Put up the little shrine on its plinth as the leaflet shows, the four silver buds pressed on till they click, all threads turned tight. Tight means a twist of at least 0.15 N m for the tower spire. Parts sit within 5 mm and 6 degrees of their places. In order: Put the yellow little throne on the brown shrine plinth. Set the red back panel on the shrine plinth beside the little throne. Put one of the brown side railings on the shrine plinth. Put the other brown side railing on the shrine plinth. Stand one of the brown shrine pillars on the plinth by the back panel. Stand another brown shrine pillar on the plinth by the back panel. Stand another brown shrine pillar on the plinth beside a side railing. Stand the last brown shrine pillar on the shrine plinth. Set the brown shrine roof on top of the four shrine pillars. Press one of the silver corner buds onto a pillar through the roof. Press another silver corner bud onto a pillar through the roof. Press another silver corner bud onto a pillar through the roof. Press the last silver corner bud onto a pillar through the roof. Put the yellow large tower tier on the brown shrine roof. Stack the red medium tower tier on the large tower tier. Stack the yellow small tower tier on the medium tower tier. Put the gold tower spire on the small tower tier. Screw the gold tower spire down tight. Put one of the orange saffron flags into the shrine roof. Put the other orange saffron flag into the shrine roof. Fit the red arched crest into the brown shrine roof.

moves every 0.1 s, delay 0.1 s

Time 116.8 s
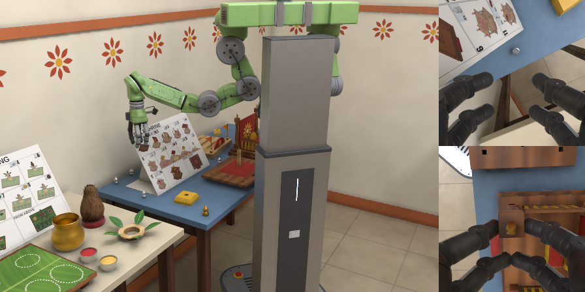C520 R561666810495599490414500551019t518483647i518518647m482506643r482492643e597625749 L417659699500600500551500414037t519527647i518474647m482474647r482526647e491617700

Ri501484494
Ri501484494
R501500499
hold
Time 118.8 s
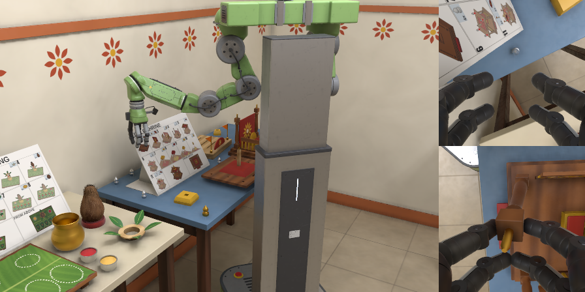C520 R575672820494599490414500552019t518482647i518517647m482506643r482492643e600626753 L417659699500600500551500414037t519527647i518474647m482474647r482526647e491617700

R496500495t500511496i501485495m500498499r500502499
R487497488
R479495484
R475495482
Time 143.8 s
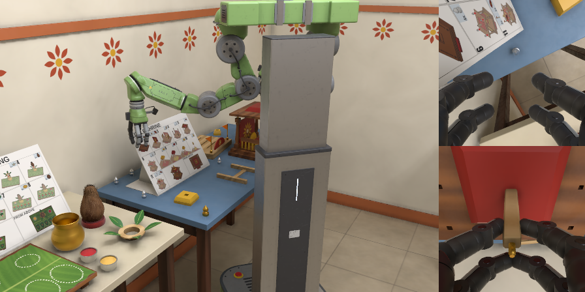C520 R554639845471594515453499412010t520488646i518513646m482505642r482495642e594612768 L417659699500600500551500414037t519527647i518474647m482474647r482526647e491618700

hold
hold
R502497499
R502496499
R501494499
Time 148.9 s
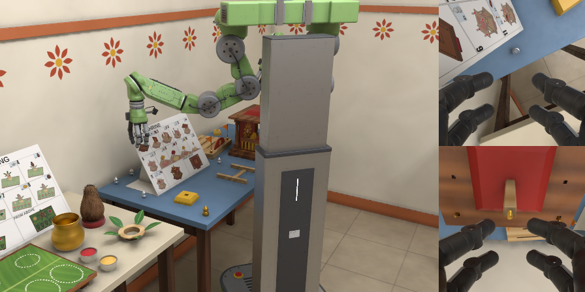C520 R554630843471595513459500409031t519476647i518524647m482524646r482477646e593607769 L417659699500600500551500414037t519527647i518474647m482474647r482526647e491618700

R496494489499473497500
R493498483499470496500
R490503478500470496500
R487509475500470497500
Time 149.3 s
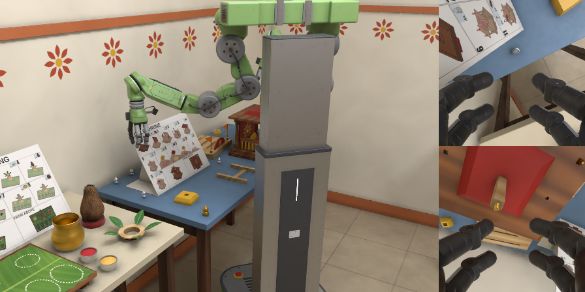C520 R551628837473596501499500400034t519475647i518525647m482525646r482475646e592599770 L417659699500600500551500414037t519527647i518474647m482474647r482526647e491618700

R483515472500470497500
R480520471501470497500
R478524470502470497500
R475528469502471497500
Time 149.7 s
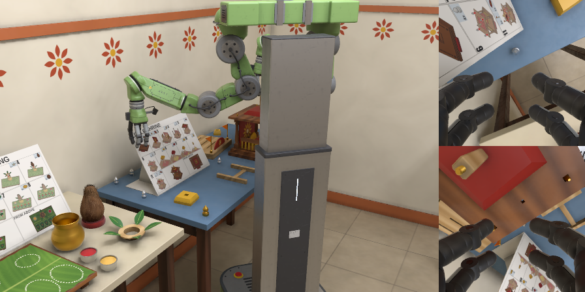C520 R543636825480598491543500410034t519475647i518525647m482525646r482475646e589598765 L417659699500600500551500414037t519527647i518474647m482474647r482526647e491618700

R473531469502471497500
R471534470502470497500
R469537471502470498500
R469540472503470499500
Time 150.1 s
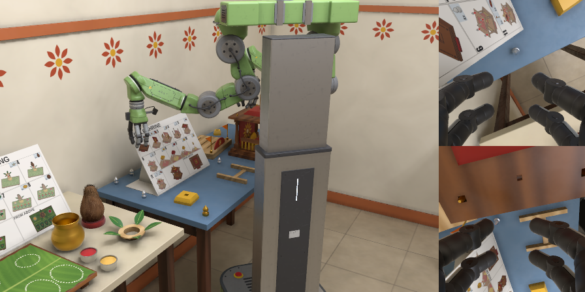C520 R531650811491599487579500438034t519475647i518525647m482525646r482475646e584602760 L417659699500600500551500414037t519527647i518474647m482474647r482526647e491618700

R469541474504470499500
R470541476504471500500e485510492
R471542478503471500500e484510494 Le500498500
R474544481504471501500
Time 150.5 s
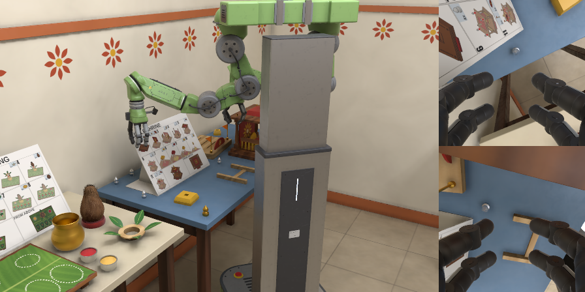C520 R517669800499599489598499479034t519475647i518525647m482525646r482475646e577608756 L417659699500600500551500414037t519527647i518474647m482474647r482526647e491618700

R475544484504471501500
R478543487504470502500
R482542490504470503500
R487541493504471503500
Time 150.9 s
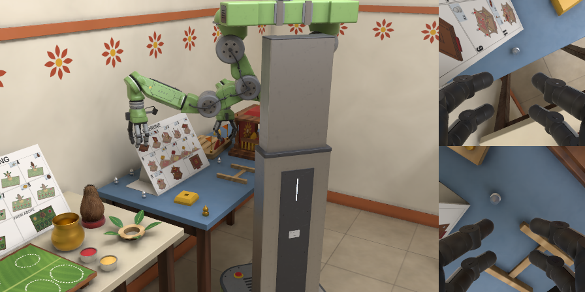C520 R507688794502600494597499525034t519475647i518525647m482525646r482475646e569613754 L417659699500600500551500414037t519527647i518474647m482474647r482526647e491618700

R491539495504473503500
R496531498503478503500
R499522499502484502500
R500511500501492502500
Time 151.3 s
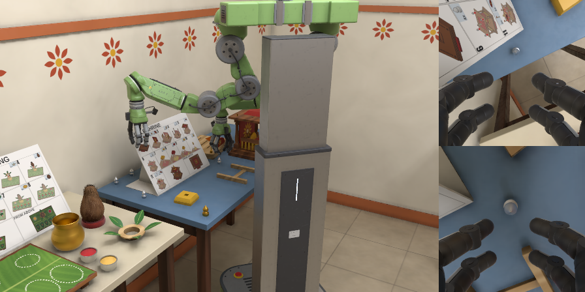C520 R503704792501600499581499559034t519475647i518525647m482525646r482475646e565617754 L417659699500600500551500414037t519527647i518474647m482474647r482526647e491618700

R501502500501498502500
R502499501501500501500
hold
R501502500
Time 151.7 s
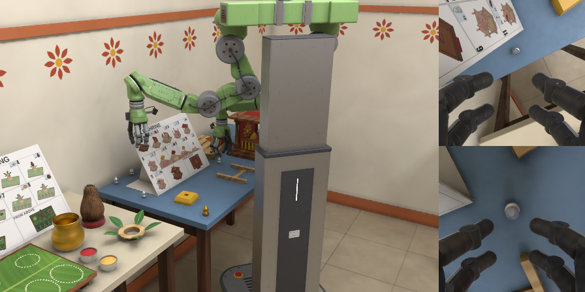C520 R503706792500600500578500562034t519475647i518525647m482525646r482475646e566618754 L417659699500600500551500414037t519527647i518474647m482474647r482526647e491618700

R501513501
R500524502
R501525501e490499507
R501519501
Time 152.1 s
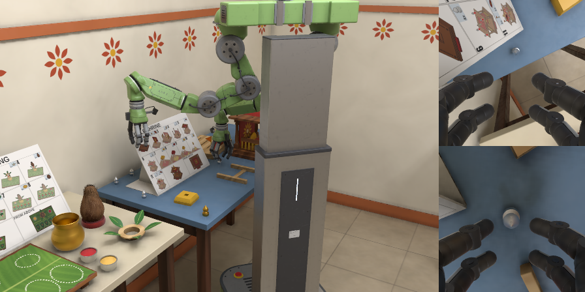C520 R503713793501600500578500562034t519475647i518525647m482525646r482475646e564619755 L417659699500600500551500414037t519527647i518474647m482474647r482526647e491618700

R501510500
hold
hold
hold
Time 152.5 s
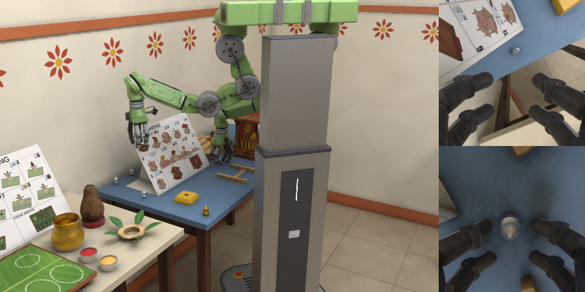C520 R503717793500600500578500562034t519475647i518525647m482525646r482475646e561619757 L417659699500600500551500414037t519527647i518474647m482474647r482526647e491617700

hold
hold
hold
R501500500
hold
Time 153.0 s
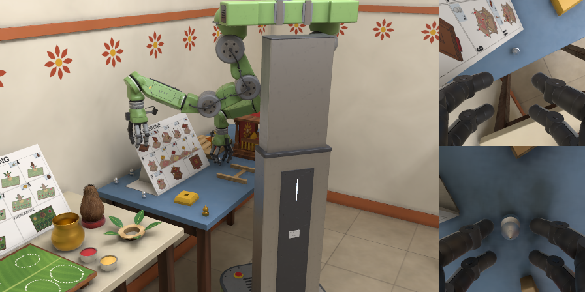C520 R503717793500600500578500562034t519475647i518525647m482525646r482475646e561619757 L417659699500600500551500414037t519527647i518474647m482474647r482526647e491617700

R501499500
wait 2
Rt500505500i500494500m500495500r500505500
Rt500511500i500488500m500489500r500511500
Rt500512500i500487500m500489500r500511500
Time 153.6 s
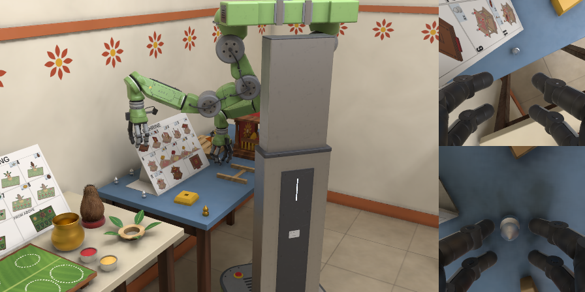C520 R503717793500600500578500562029t519478647i518523647m482523646r482477646e561619757 L417659699500600500551500414037t519527647i518474647m482474647r482526647e491617700

Rt500505500i500498499m500495500r500504500
Rt500508497i500488495m500489496r500511496
Rt500505497i500490496m500492497r500508497
R501494499t500506498i500489497m500492497r500508497
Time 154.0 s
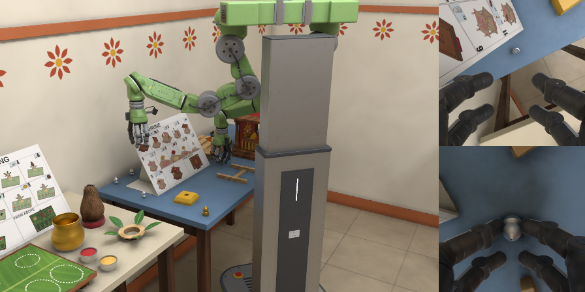C520 R503717793500600500578500562011t519487646i518514646m482511645r482489645e561619757 L417659699500600500551500414037t519527647i518474647m482474647r482526647e491617700

R501485499500501500500t500507498i500490497m500495499r500505499
R502472500500504500500t500508497i500489496m500496498r500504498
R502458502500507500500t500510496i500487495m500494498r500506498
R504448505500510500500t500511495i500485494m500493497r500507497
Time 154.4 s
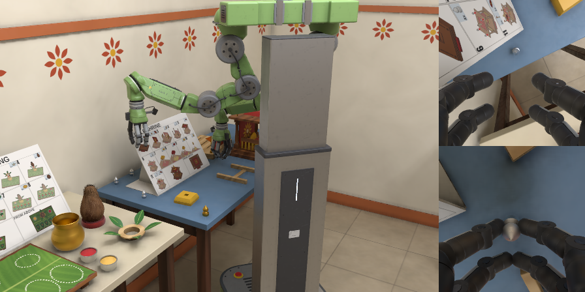C520 R503708793500600500581500559010t519487646i518513646m482507643r482494643e564618755 L417659699500600500551500414037t519527647i518474647m482474647r482526647e491617700

R507444509500511500500i500484494m500492497r500508497
R510442513499511499500t500512495i500483493m500491496r500509496
R513442516499511499500t500513495i500482493m500490496r500510496
R516444519500510499500t500514494i500481491m500489495r500511495
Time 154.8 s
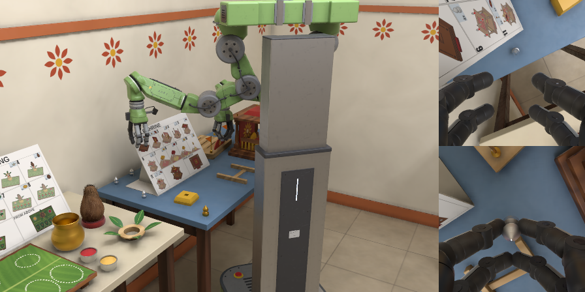C520 R506684798499600500589501545009t519487646i518513646m482506643r482494643e569613754 L417659699500600500551500414037t519527647i518474647m482474647r482526647e491617700

R520446522500510499500t500515494i500479491m500488494r500512494
R523448523499510499500t500515493i500478489m500487493r500513493
R527450525499510499500t500516493i500477489m500486493r500514493
R530453528500510499500t500517492i500475488m500485492r500515492
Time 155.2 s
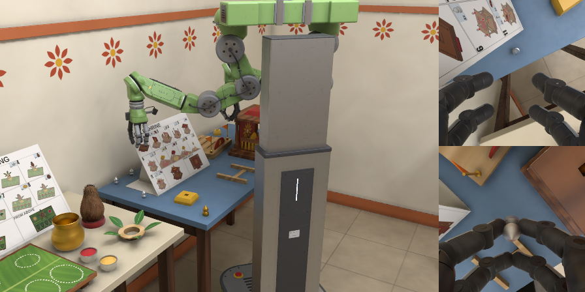C520 R514661808499600500595501531009t519488646i518513646m482506643r482495643e573604757 L417659699500600500551500414037t519527647i518474647m482474647r482526647e491617700

R533456529500510499500t499516492i500476488
R535458530499510499500t499515493i500477489m500486493r500514493
R538461530499511499500i500478489m500487493r500513493e509480517
R541466531500511499500i500478490e510484517
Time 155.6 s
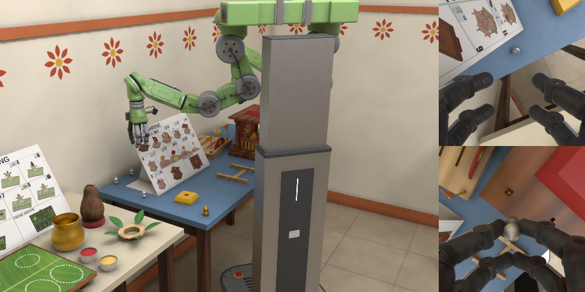C520 R528642821499600500599501517009t518488646i518513646m482506643r482495643e577595762 L417659699500600500551500414037t519527647i518474647m482474647r482526647e491617700

R544469532500510499500t500514494m500488494r500512494e511487518
R547473532500511499500i500479490e513488519
R549479531500512499500
R552485531500512499500
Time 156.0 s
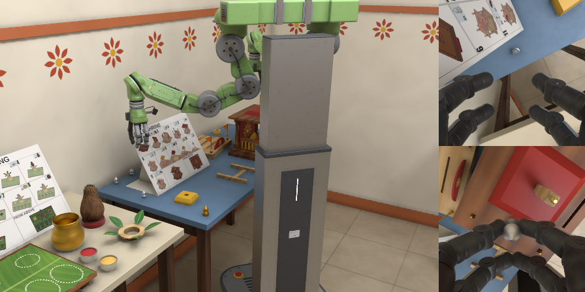C520 R547630835499600500600501500009t518488646i518513646m482506643r482495643e583589769 L417659699500600500551500414037t519527647i518474647m482474647r482526647e491617700

R553493529500512499500
R554503526500514499500t500513494i500480491m500489495r500511495
R553514523501515499500
R549526518501516500500
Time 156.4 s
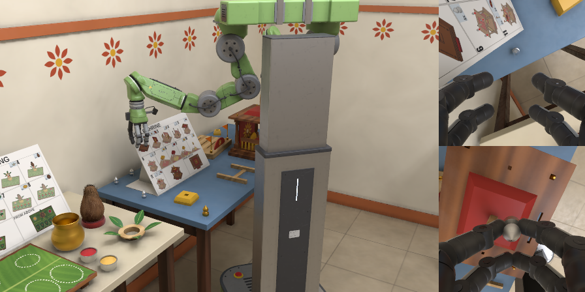C520 R570629848500600499598500480009t518488646i518513646m482506643r482495643e591586776 L417659699500600500551500414037t519527647i518474647m482474647r482526647e491617700

R542538512501517500500e517522503
R532545506501516499500
R519546501501515499500
R509539499501511500500
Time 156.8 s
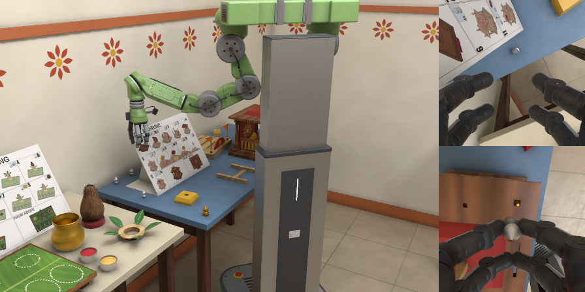C520 R586646853500600499590500457009t518488646i518513646m482506643r482495643e598595778 L417658699500600500551500414037t519527647i518474647m482474647r482526647e491617700

R503531498501506500500
R500519499
hold
R500501499500500500500
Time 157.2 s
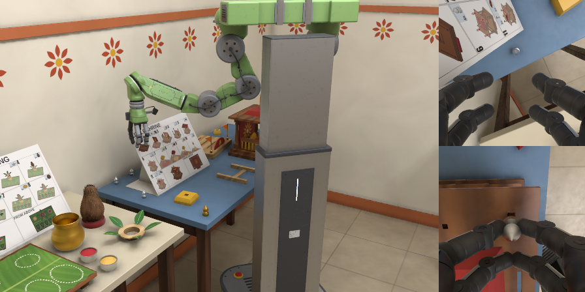C520 R587658853500600500586500450009t518488646i518513646m482506643r482495643e599604777 L417659699500600500551500414037t519527647i518474647m482474647r482526647e491617700

hold
R501499499t501513494i499481491r500510495
R501501499501500500500i499481491
R502504500502500499500i499481491
R502506500t500513494i499480491
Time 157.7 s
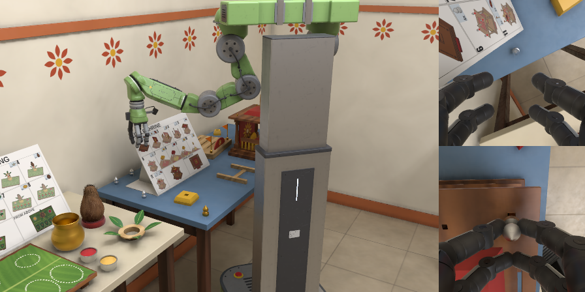C520 R587658853500600500586500450009t519488646i518513646m482506643r482495643e599604777 L417659699500600500551500414037t519527647i518474647m482474647r482526647e491617700

R501505499i499480491r500511495
R500504499501500500500i499480491
R500503499
R501502499
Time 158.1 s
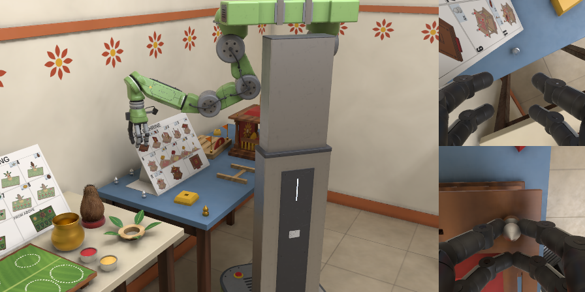C520 R587660853501600502586500450009t519488646i518513646m482506643r482495643e599606776 L417659699500600500551500414037t519527647i518474647m482474647r482526647e491617700

hold
hold
hold
hold
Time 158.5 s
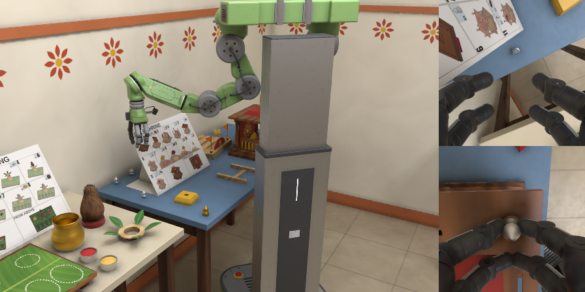C520 R587661853501600502586500449009t519488646i518513646m482506643r482495644e599606776 L417659699500600500551500414037t519527647i518474647m482474647r482526647e491617700

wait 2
R501499498
hold
R501500499
hold
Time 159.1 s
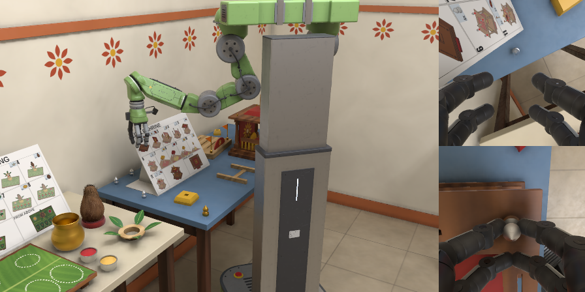C520 R587661853501600502586500449009t519488646i518513646m482506643r482495644e599606776 L417659699500600500551500414037t519527647i518474647m482474647r482526647e491617700

hold
R501501499
R501504499
R501507499
R501510499
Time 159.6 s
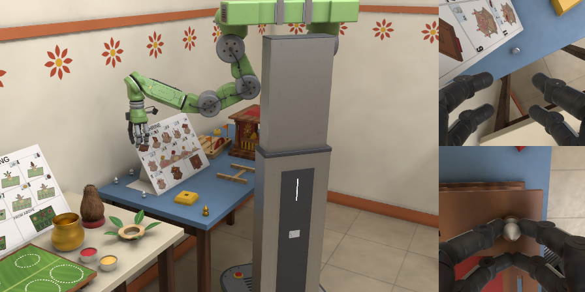C520 R587662853501600502586500449009t519488646i518513646m482506643r482495644e599607776 L417659699500600500551500414037t519527647i518474647m482474647r482526647e491617700

R501513498499500500500
R500516498i499479491m500488494r500512494
Rt499515493i500478490m500486493r500514493
Rt499511496i500484494m500492496r500508496
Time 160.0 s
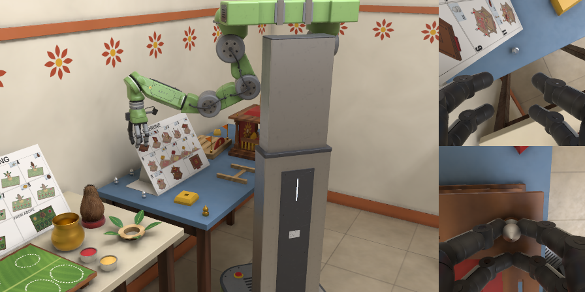C520 R587663853502600504586500449008t519488646i518512645m482506643r482495643e599607776 L417659698500600500551500414037t519527647i518474647m482474647r482526647e491617700

R501509498t500506498i500490497m500499499r500501499
R501503497t500504499i500492498m500501500r500499500
R501499498
R501496498t500505498m500499500
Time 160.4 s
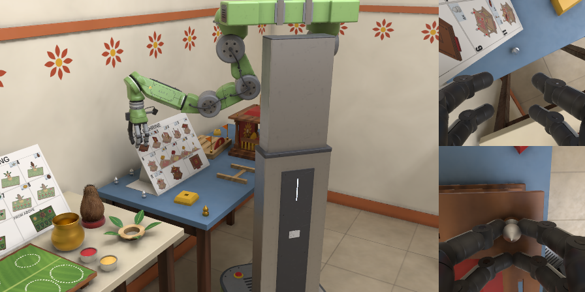C520 R587662853502600503586500449010t519487646i518513646m482507644r482494644e599607776 L417659699500600500551500414037t519527647i518474647m482474647r482526647e491617700

R501496498t500507498i500490497m500498499r500502499
Rt500508497i500489496m500496499r500504499
Rt500509496i500487495m500495498r500505498
Rt500510496i500486494m500494498r500506498
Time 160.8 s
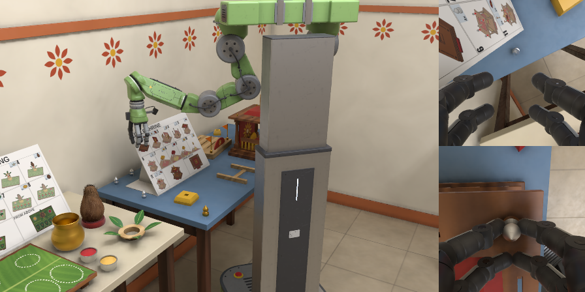C520 R587662853501600502586500449010t519487647i518513646m482507644r482493644e599607776 L417659699500600500551500414037t519527647i518474647m482474647r482526647e491617700

Ri500485494m500493497r500507497
Rt500508496i500488495m500494497r500505497
R501500499t500503499i500496499m500498499r500502499
R501501499t500499500i500501500m500501500r500499500
